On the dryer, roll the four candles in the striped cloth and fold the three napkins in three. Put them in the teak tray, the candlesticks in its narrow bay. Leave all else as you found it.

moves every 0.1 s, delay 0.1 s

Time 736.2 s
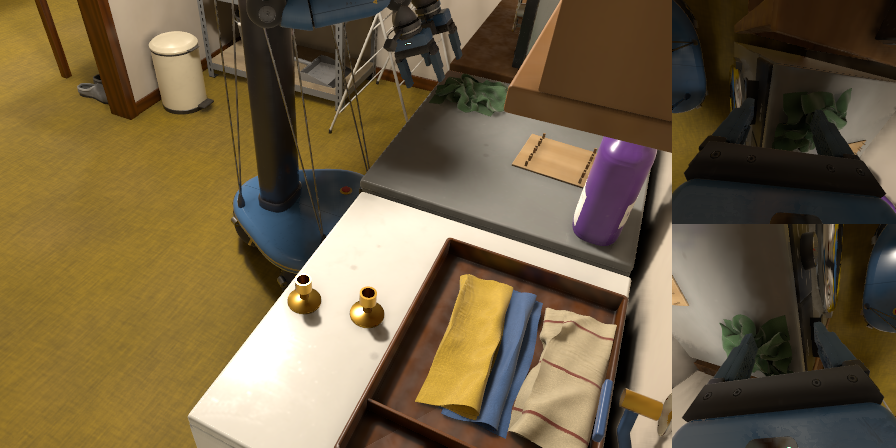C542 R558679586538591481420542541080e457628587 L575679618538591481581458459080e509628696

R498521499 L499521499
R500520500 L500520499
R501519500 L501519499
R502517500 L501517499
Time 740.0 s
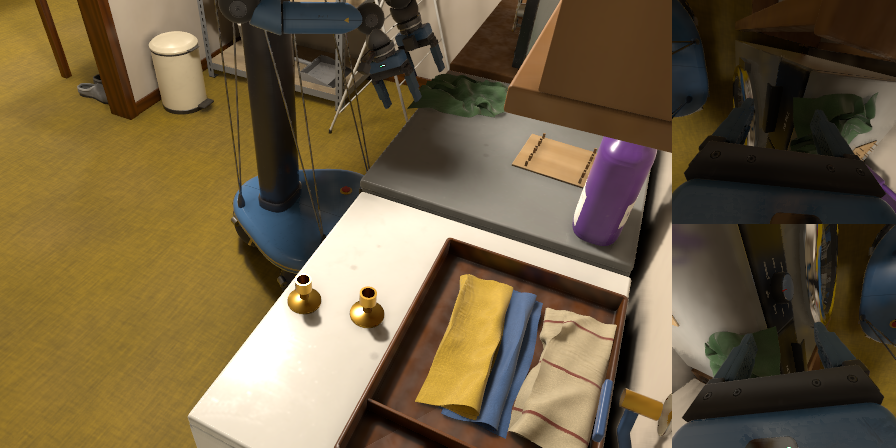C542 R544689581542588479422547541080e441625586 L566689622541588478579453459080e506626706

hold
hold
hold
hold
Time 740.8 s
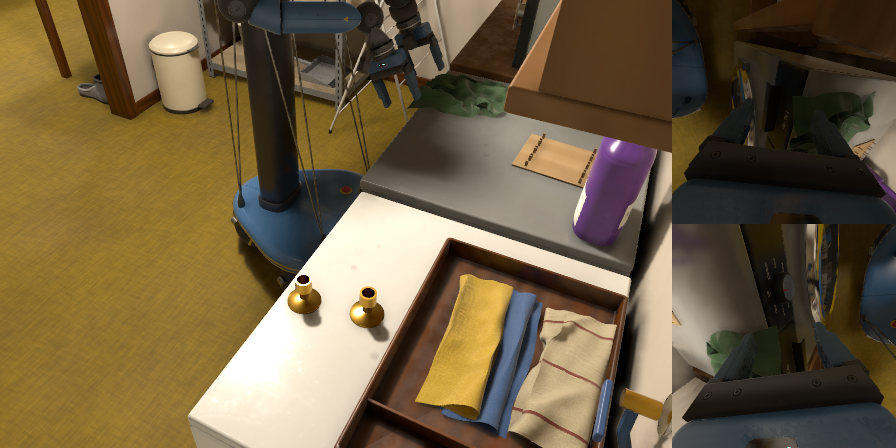C542 R544689580542588479422547541080e441625586 L566689622542588478578453459080e506626706

hold
R502500500498500497492 L502500499499500497492
R504501500496500494500 L503500498497500494500
R506501500495500491500 L504501497495500491500
R508501500494500489500 L506501496494500489500
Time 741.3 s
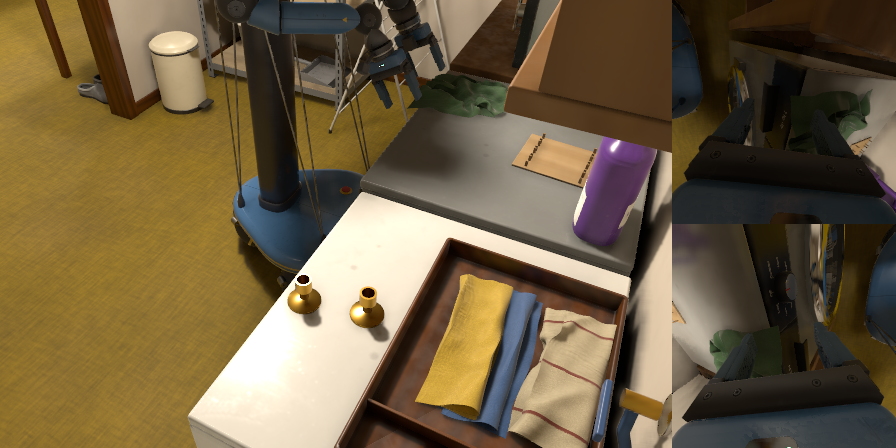C542 R545690580546586476424551539080e440625586 L566689621546586476576449460080e507626707

R508501500494500488492 L506501495494500488492
R508500500495500489500 L505501495494500489500
R506501500496500492492 L503501496495500492492
R503501500497500494500 L502500498497500495500
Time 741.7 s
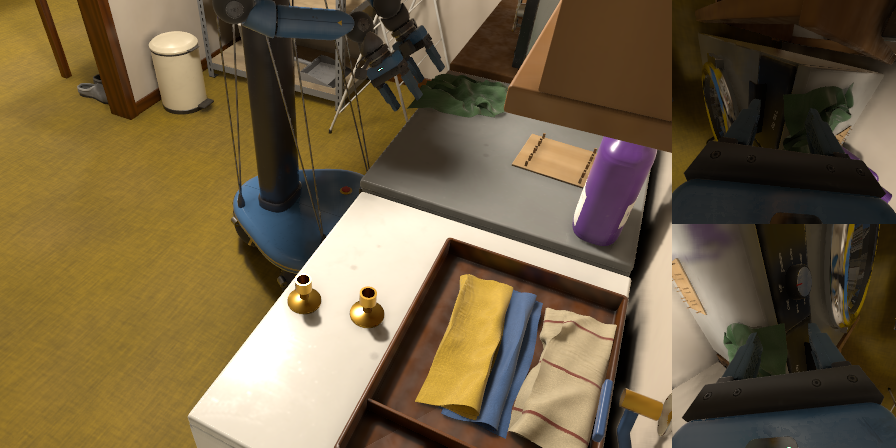C542 R548690580559575469434566534066e439624583 L569690619559575469566433466064e508625710

R502500500499500497492 L501500499499500497494
hold
L500500500
hold
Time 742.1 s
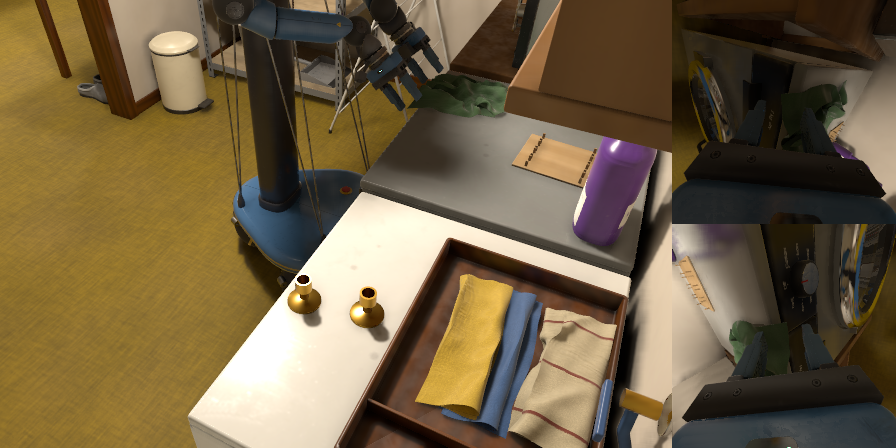C542 R549690580563571468437571533050e439624582 L569690619563571467563429467050e508625710

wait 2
R501500500499500499500 L502500500
R503501499 L504501500499500499500
R505501497499500499500 L506501499499500498500
R507501496499500498500 L508501499499500498500
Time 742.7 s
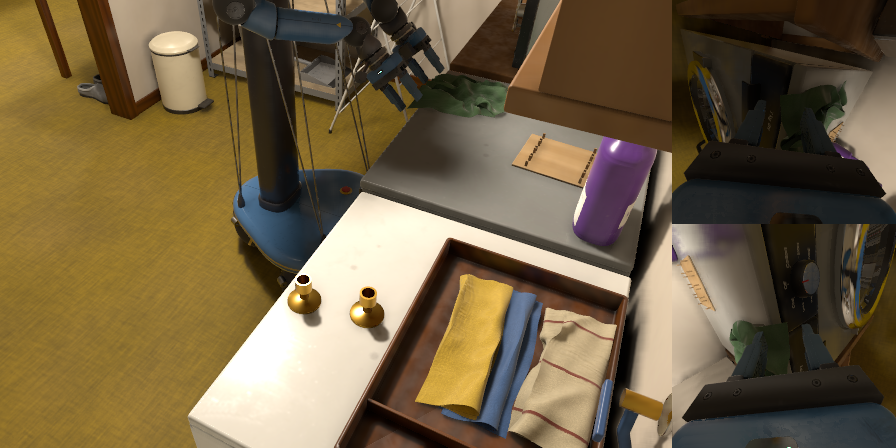C542 R550690580563570467438571532050e439624582 L570690619563570467562429468050e508625710

R509500496499500497500 L510500497499500498500
R510500496499500497500 L510500496499500497500
R509500496499500498500 L509500496499500497500
R507499496499500498500 L507499496499500498500
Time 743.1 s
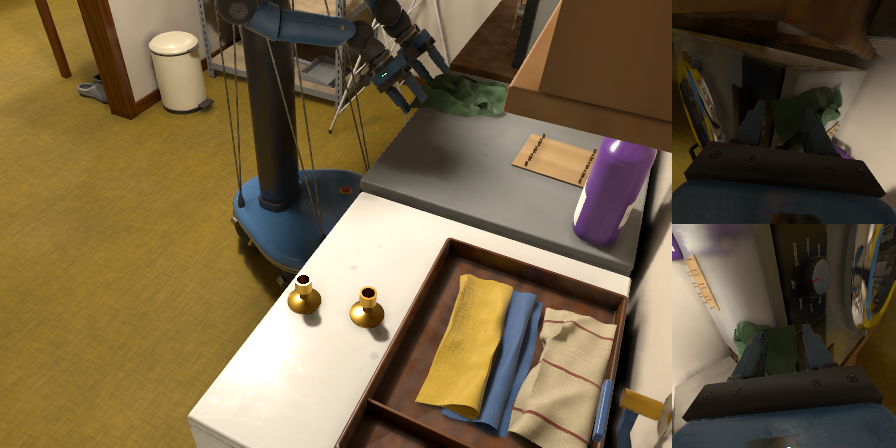C542 R554691578566567466440574531050e441625583 L574691617566567466560426469050e508626708

R503496498499500498500 L503496498499500498500
R500494500499500498500 L500494500
R499494501 L498494501499500499500
R499496501 L498496501
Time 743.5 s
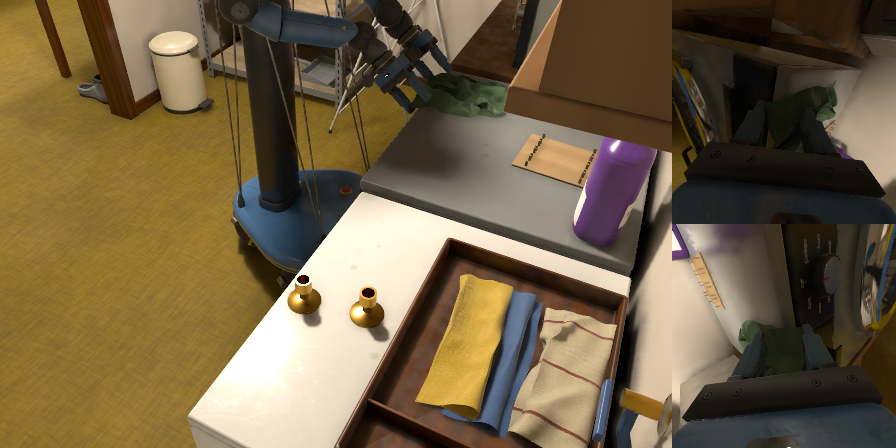C542 R555689577568565465443576530050e441625584 L576689616567565465558424470050e508626707

R499498501
L500499500
hold
hold
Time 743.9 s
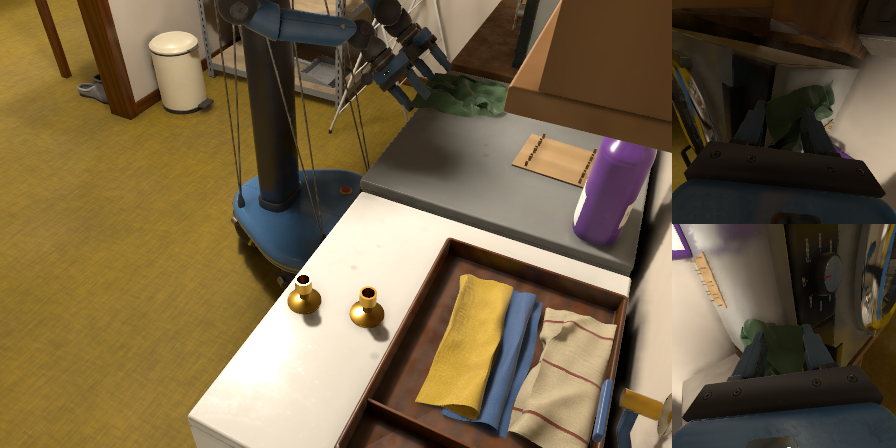C542 R555688578568565465443576530050e441625583 L575688617568564465557423470050e508625708

R499500500500500500493 L499500500500500500493
R498499500 L499500501
R498499501 L498500502
R497500502 L497500502
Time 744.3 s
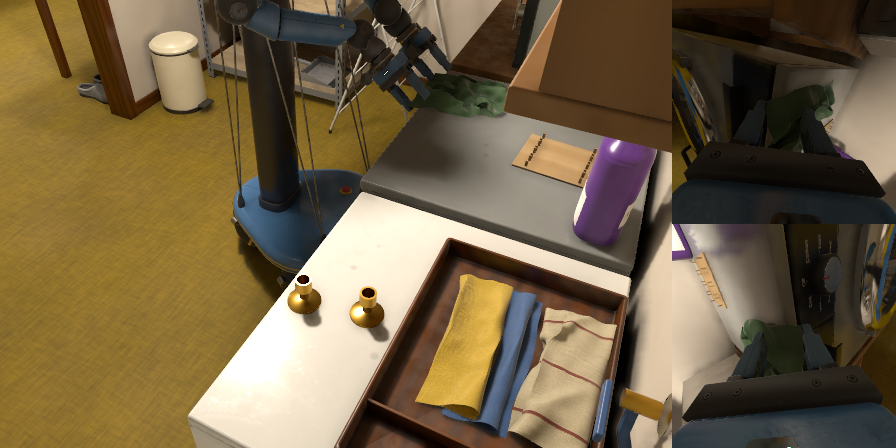C542 R555688578568565465443576530050e441625583 L575688617568564465557424470044e508625708

R497501502 L497500501500500500493
R497500501500500500493 L498500501
R498500501 L498500501500500500493
R499500501500500500493
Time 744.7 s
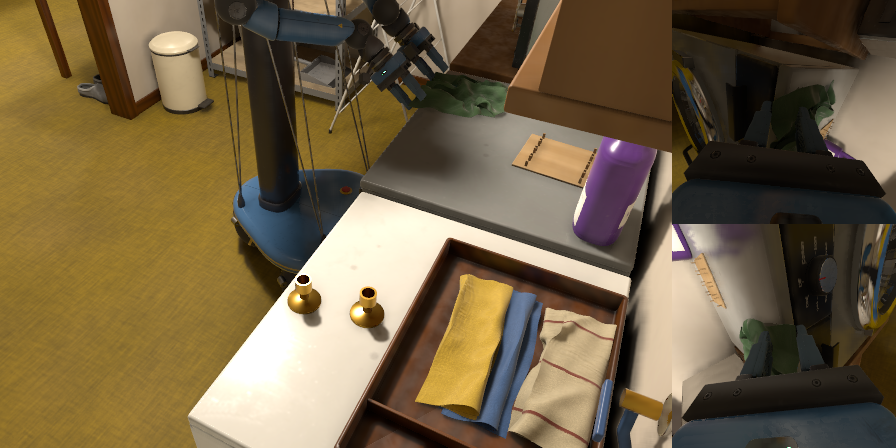C542 R553688578568565465443576530036e440624582 L574688618568564465557424470030e508625709

L499500500500500500493
R500500500500500500493
L500500500500500500493
R500500500500500500493
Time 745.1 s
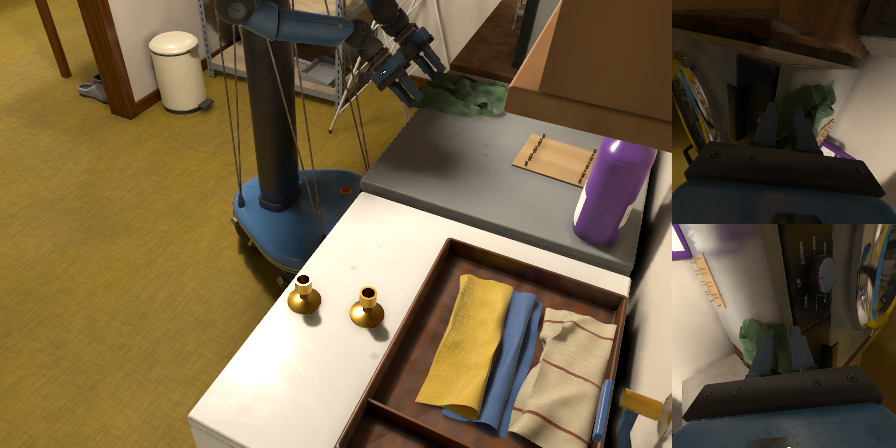C542 R553689579568565465443576530022e440624582 L574689618568564465557424470016e508625710

L500500500500500500494
R500499500500500500494
L500499500500500500497
R500500500500500500497
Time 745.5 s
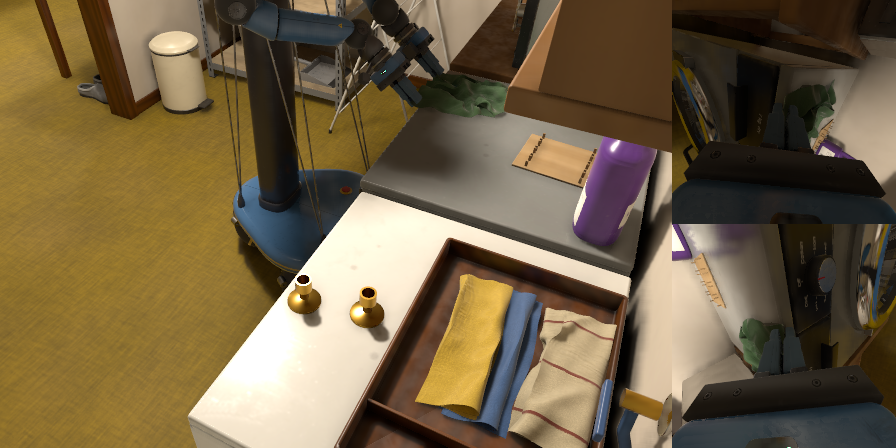C542 R553688579568565465443576530008e440624582 L574689618568564465557424470002e508625710

L500500500500500500497
R500500500500500499497
hold
L500500500500500500504
